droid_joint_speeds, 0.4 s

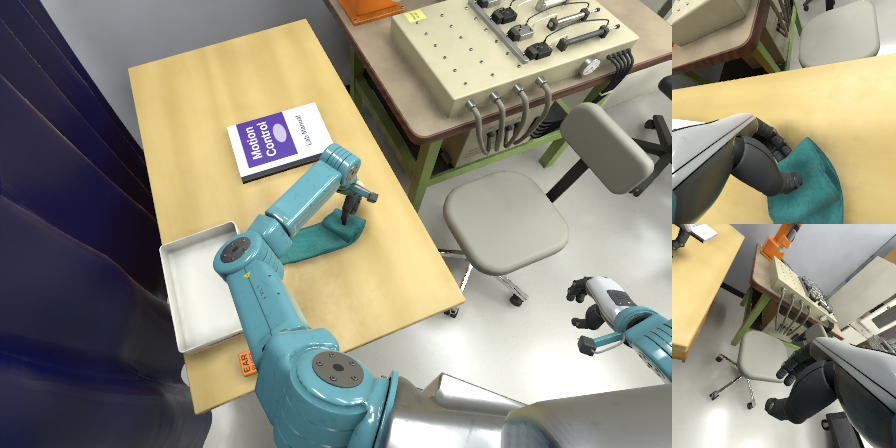R joints 32 32 -43 139 16 -101 48, 400 -132 888, 0 0 -100, 99 17 0, 31, tips 15 24 124, 21 70 125, 4 70 125. L joints 47 48 -44 78 56 -77 16, 501 373 773, -45 1 -89, -89 3 45, 27, tips 15 -26 125, 21 -68 125, 4 -68 125. Torso joints 284. Base. Camera 76 216 1616, 41 19 -89, 35 -93 -3

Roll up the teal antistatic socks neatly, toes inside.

[0.00, 0.00, 0.00, 0.00, 0.00, 0.00, 0.00, 0.68, 0.000, 0.000, 0.000, 0.000, 0.000, 0.000, 0.000, 0.000, 0.000, -0.03, 0.01, 0.00, 0.02, 0.00, 0.02, 0.01, 0.87, 0.000, -0.014, 0.000, 0.000, 0.014, 0.000, 0.000, 0.018, 0.000, 0.000, 0.000, 0.000, 0.000]
